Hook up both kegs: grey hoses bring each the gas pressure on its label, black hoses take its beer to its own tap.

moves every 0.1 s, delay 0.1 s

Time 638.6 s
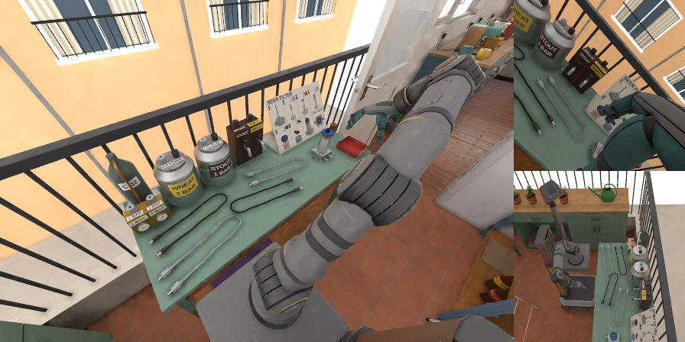C547 R583583366500600498440501580081t513491604i518587605m503588605e548556294

R434531505471501502500t500512500i500489500m500488500
R423535504468501499500t500511500i500489500m500488500
R419537502468500496500t500512500i500489500m500488500
R418537499471499492500t500505500i500498500m500498500
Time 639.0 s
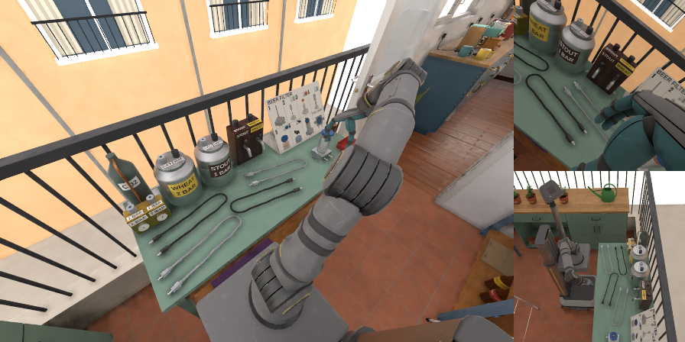C547 R563592367497595469440523577055t513505605i518572606m503573605e541553298

R417537497474498489500t501519498i500490499m500495499
R416536494478497485500t500502500i500497500m500497500
R415536492482496483500t500509499i500492499m500494499
R415535488487494481500t500495500i500501500m500499500
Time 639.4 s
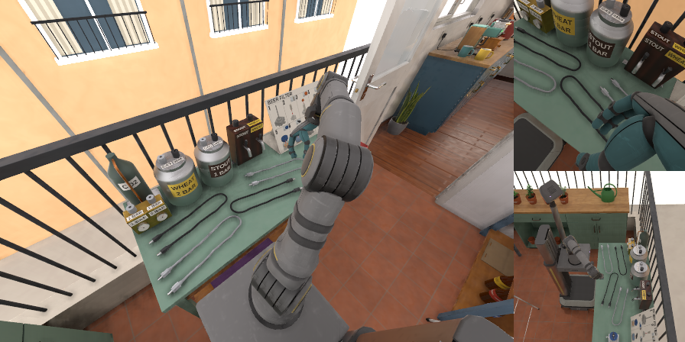C547 R535604365508579440444553563033t513519604i518563605m503566605e533552302

R416535486493493481500
R416534483498491481500e476500507
R416534481503491482500
R417533478508490485500i500501500
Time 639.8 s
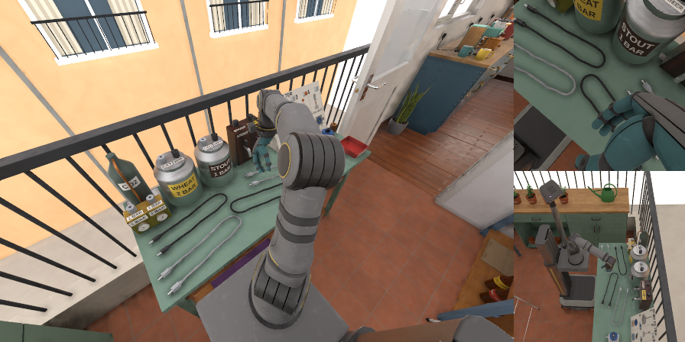C547 R507616361530567432454572551036t513515604i518563605m503564605e524552305

R417532476513490488500
R418531473516490492500
R419531472518490496500
R421530471520490500500
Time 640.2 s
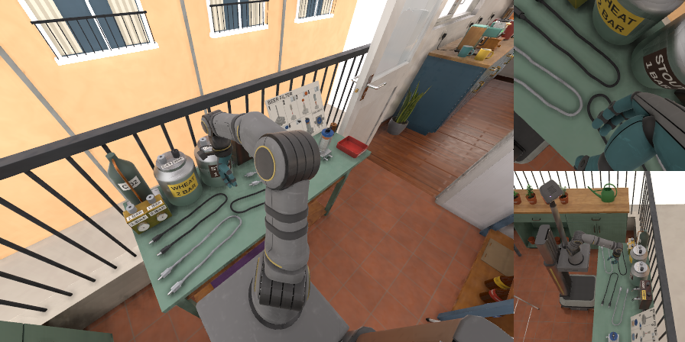C547 R479627353549568445460573555037t513515604i518564605m503564605e514552307

R422530470520490505500
R423529468520491509500e474505501
R424530468518492514500
R425530468516493517500
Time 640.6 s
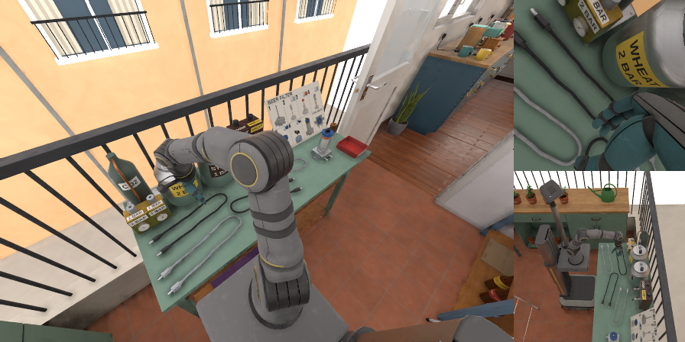C547 R453638344553579468452559565038t513514604i518564605m503564605e504553308

R427532469513493520500
R430534471510494523500
R435538474507496524500
R445541482503498523500
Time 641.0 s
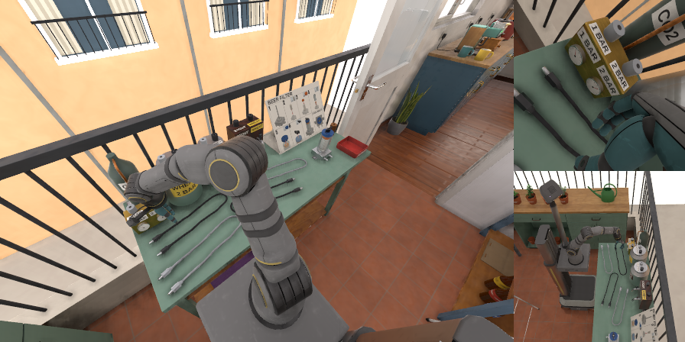C547 R427650334537592486436536568038t513514604i518564605m503564605e494557308

R457543490501500520500
R474540499500501514500
R487534503500501509500
R496521505
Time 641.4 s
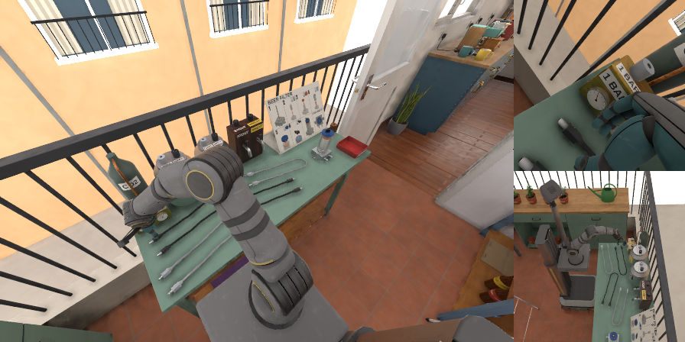C547 R409664328515598489429518568038t513514604i518564605m503564605e483563309

R500510504
hold
hold
hold
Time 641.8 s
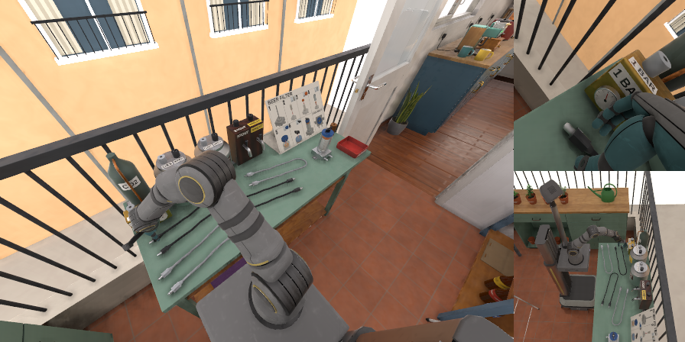C547 R408670329511599489429516568038t513514604i518564605m503564605e480566309

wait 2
R501499502
hold
R501499502
hold
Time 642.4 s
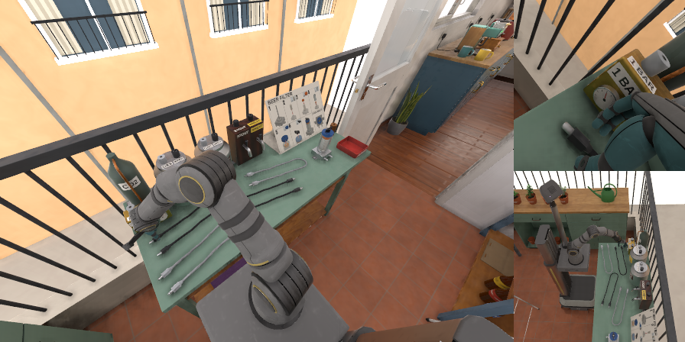C547 R408669330511599489429515568038t513514604i518564605m503564605e480566309

hold
R499510502502502495500t500505500i500495500m500496500e492511505
R498519502503504490500
R498522502503504490500i500495500m500496500
R499516501t500503500i500495500m500496500
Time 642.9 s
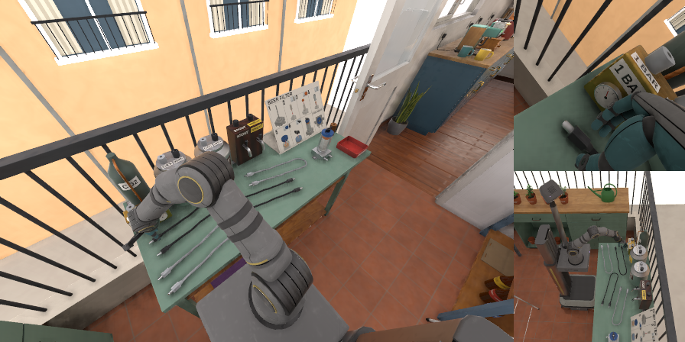C547 R408672330516598491431518570032t513517604i518561605m503562605e478568310

R501508500t500503500i500495500m500496500
R501504500i500495500m500496500
Rt500503500i500495500m500496500
Rt499503500i500495500m500496500
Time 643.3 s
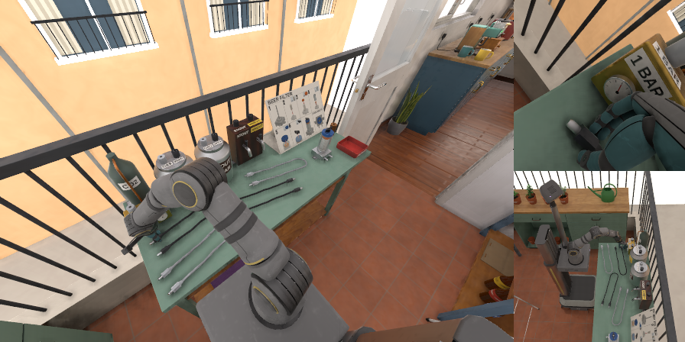C547 R408676330521598492433520572023t513521604i518555605m504557605e475572311

Rt499503500i500495500m500496500
Rt500504500i500495500m500496500
Rt500499500i500499500m500496500
Rm500496500
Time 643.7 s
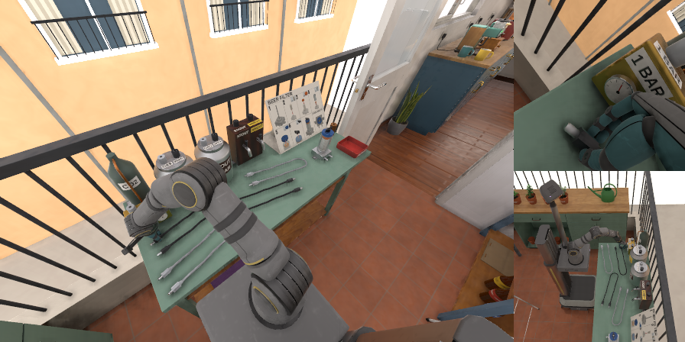C547 R408676330520598492433520572016t512523604i518551606m504552605e475572311

Ri500501499m500496500
Rm500495500
Rm500495500
Rm500495500
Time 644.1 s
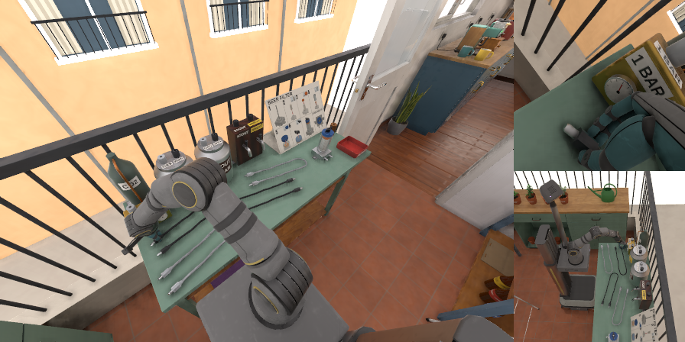C547 R408677330521598492433520572016t512521604i518551605m503548605e475572311

Rt500506499i500498500m500499499
Rt501514497i499494498m500498498
Rt502521494i499489496m500495497
Rt502520493i499489495m501493496
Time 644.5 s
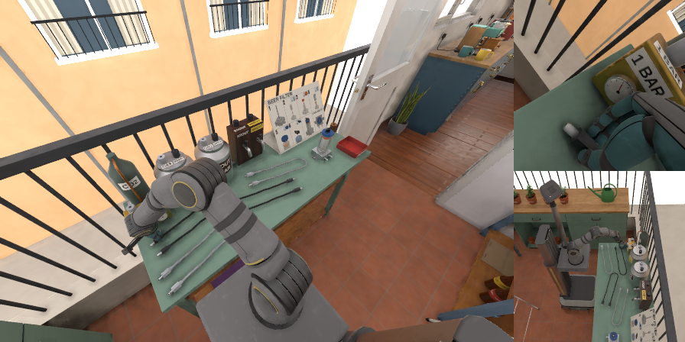C547 R408677330521598492433520572014t513523604i518550605m503547606e475572311

R500500500t501513496i500492497m501494497
hold
R502491499501498501500
R505475496503494501500i500493498
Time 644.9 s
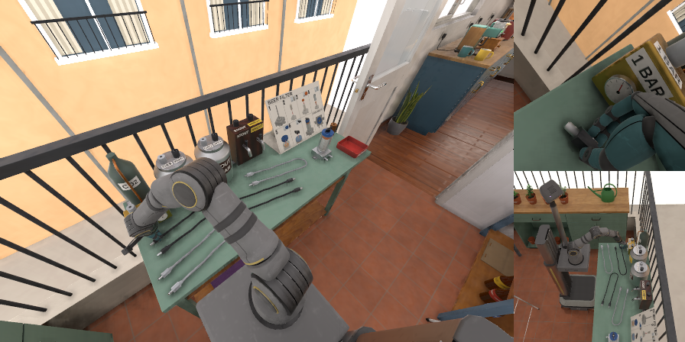C547 R408676330521598492433520572012t513524604i518549604m504547605e475572311

R508454495507486502500
R513436497512477502500
R515426502517469502500t500515496i499491497m500493497
R515422507520466503500t501517495i499490496
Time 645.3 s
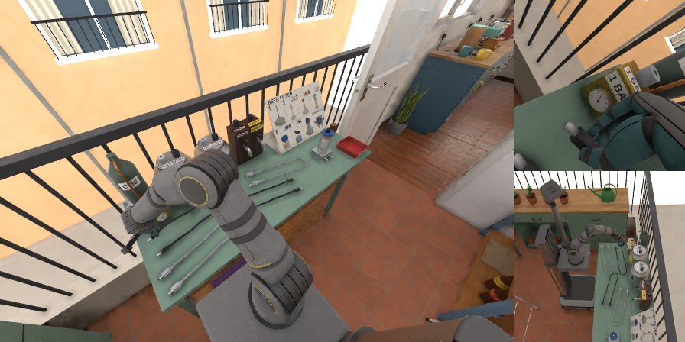C547 R411661329518598505421512560012t513524604i518549605m504547605e482563306

R514422509523466504500t501519494i499489496m500492497
R515423508526467504500m500492496
R516424508530468504500
R517427509532469504500
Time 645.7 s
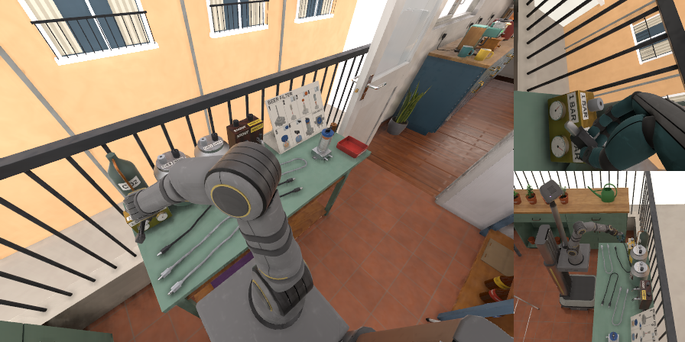C547 R415634333505593537403496525011t513525604i518549605m503546606e499549293

R516432517533470505500
R516438529533471505500e522497457
R515451542531472505500t501515494i499491496m500495498e509499478
R514466555529474505500t501509497i500493498
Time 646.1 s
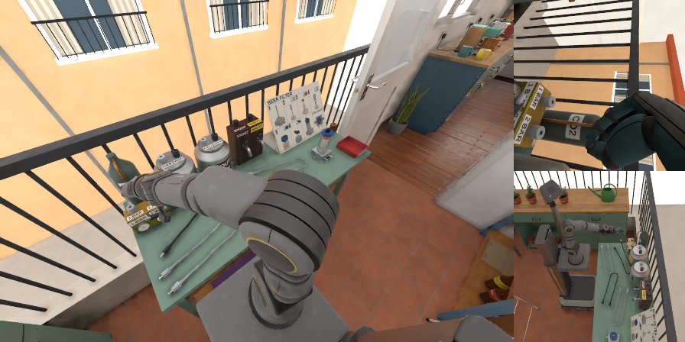C547 R420610340481572567402488486000t513536601i517543603m504540602e512545276

R511481561526476505500t500493504i501505503m500503503
R507491547518484504500t500496504i501501503m500502503
R504497526t500499502i500499501
Rt500504501i500496500
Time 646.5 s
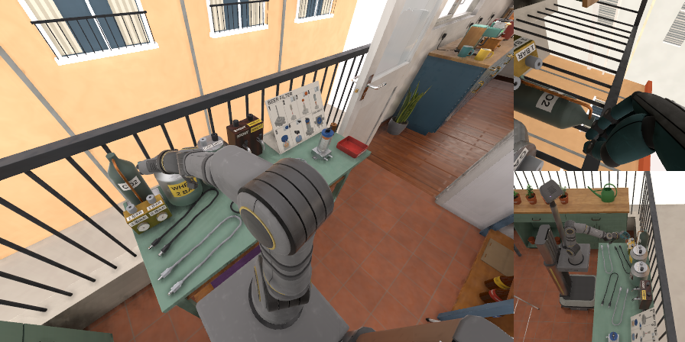C547 R422603358460550577409491459000t513532604i518546606m503542605e511545280

Rt500505498i499495498m500498499
Rt501512496i499491497m500496498
Rt502516493i498488495m501494497
R499503499498501500500t502512495i499491496m501497498
R494513493491503500500t501501498i500500499m500506500
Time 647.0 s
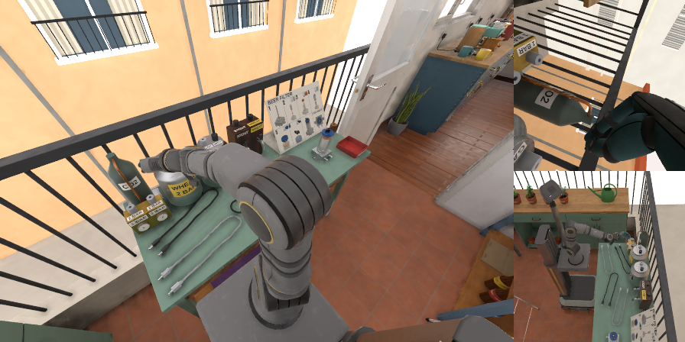C547 R423603359459549577410491458000t512536604i517542605m503540605e511545282

R489527486481507499500t501486501i502514501m499517502
R483542476471511498500t500478501i501520501m499519502
R481553468464516496500i501520500m500516500
R481558460460520495500m500510499
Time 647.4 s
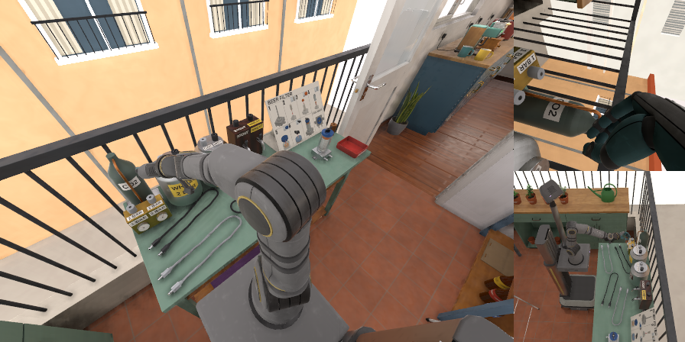C547 R420611355465562570407485466015t512526604i518553606m503554606e510546285

R484560456460523493500m500506499
R487560454461525490500t501499500i500501500m500503500
R489561453463527488500
R490562457466528487500
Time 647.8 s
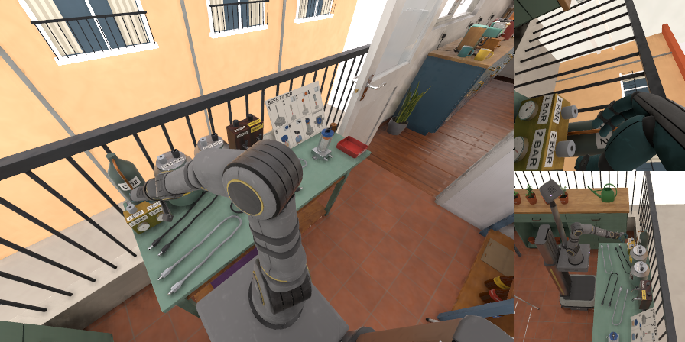C547 R414632340484590540401483499037t512515604i518565605m503564605e505548294

R489564466470529487500
R488564482476529488500
R487561497482527490500
R489552505489520493500
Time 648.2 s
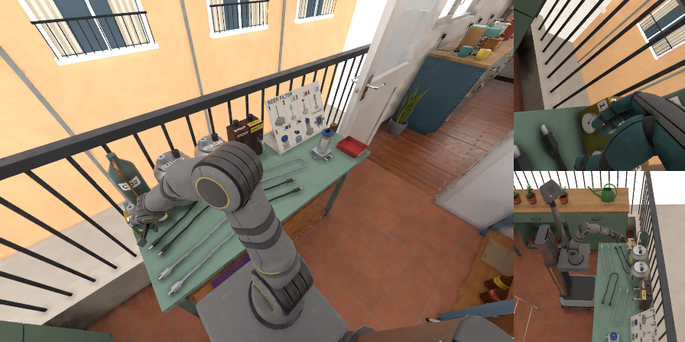C547 R411654326507600505406504535037t513515605i518564606m503564605e491555300

R492540508494513496500
R496523506
hold
R500501502500500500500
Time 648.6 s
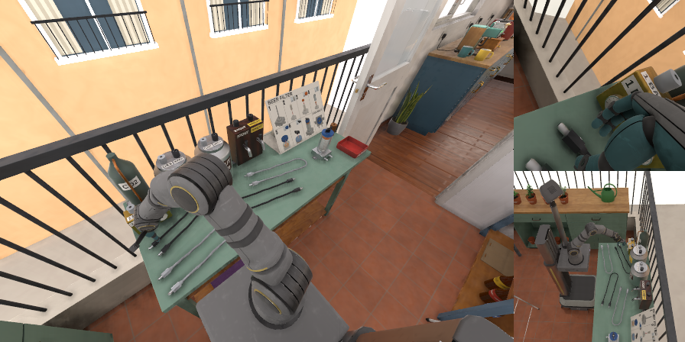C547 R408669327513599492416516551037t513515605i518564606m503564605e479563303

hold
hold
hold
R500510499500503500500t500505500i499495500m500496500
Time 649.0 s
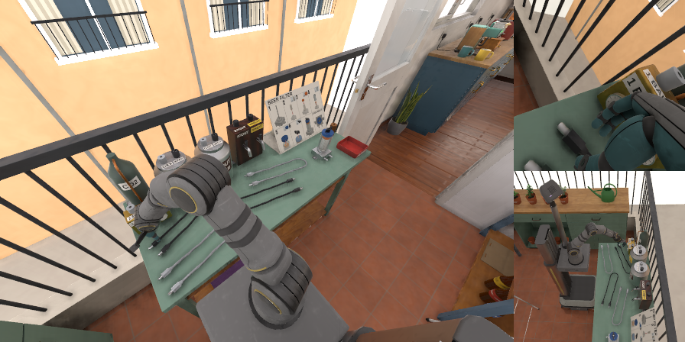C547 R408670327513599492416516551037t513515605i518564606m503564605e479564304

R500520498500506500500t500506500i499494500m500495500
R500523498i500494500m500495500
R500517500t500505500i500494500m500495500
R500508501t500504500i500494500m500495500
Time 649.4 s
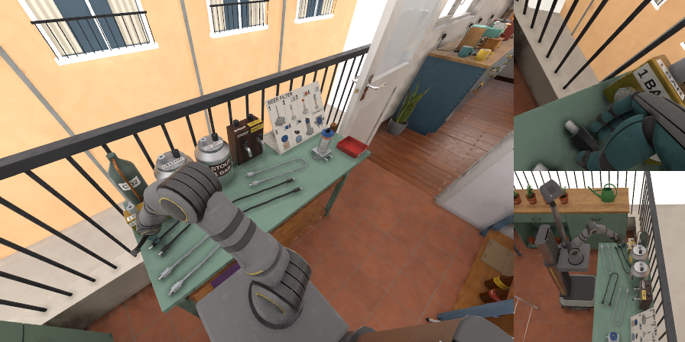C547 R408676327513599491418516555026t513520605i518558606m503559605e475566301

Rt500504500i500494500m500495500
R501501500t500504500i500494500m500495500
Rt500504500i500494500m500495500
R501501500t500499500i500499500m500495500
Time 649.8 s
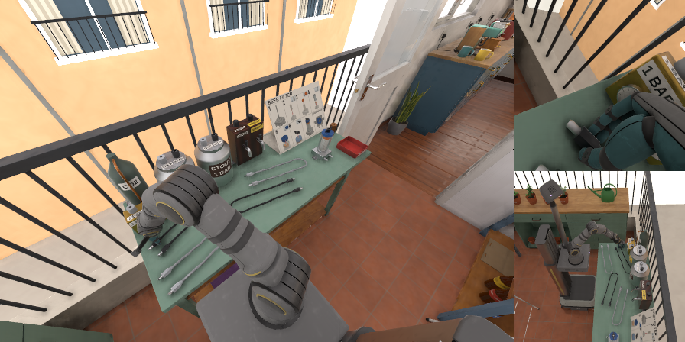C547 R408677327513599491418515556017t513524605i518552606m503553605e473567300

Rm500495500
Rt500504499i500495499m500499500
Rt501513497i500491497m500499499
Rt501520494i499487496m500497498
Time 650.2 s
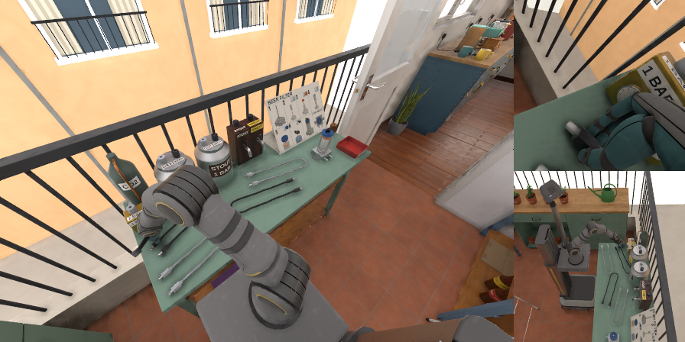C547 R408677327513599492418515556015t513523605i518550606m503550606e473567300

Rt502523492i499485494m501495497
R501498500
R504485499502495502500i499485494m500495497
R509468500505490504500
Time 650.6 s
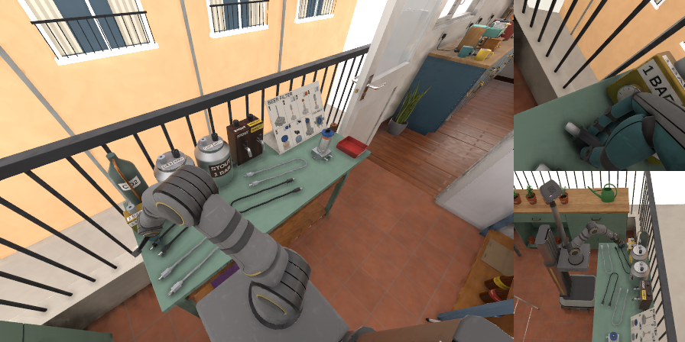C547 R408677327513599491418516556012t512526604i519550606m504550605e473567300

R519450507512480506500
R529440516518473507500
R536435524523468508500
R539434529526467509500
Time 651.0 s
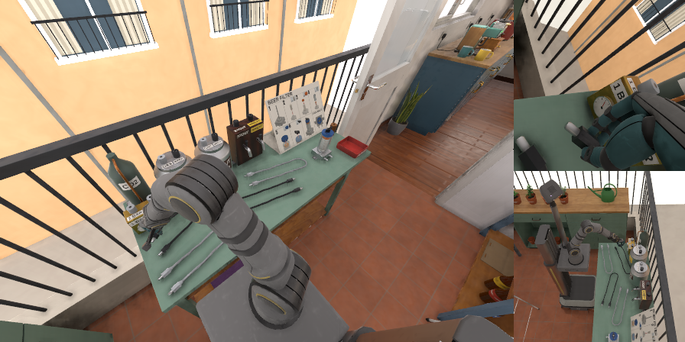C547 R414660330506599509407502536011t512526604i519550606m503549604e483557296

R540436529527469511500
R541439528528471512500
R538442528530474514500t505521493i498484494
R535444531532477515500
